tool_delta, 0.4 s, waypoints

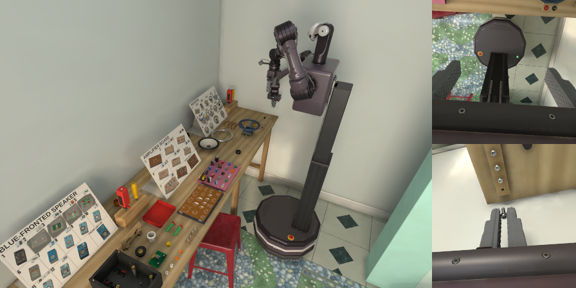R 541 1039 2141, 12 97 21, -84 -1 54, 8. L 373 654 1618, 0 100 0, 48 0 88, 110. Base. Camera 1964, 2 57 82, 100 -3 0

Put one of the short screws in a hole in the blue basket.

R578508452504500512493 L501500500 B500500500
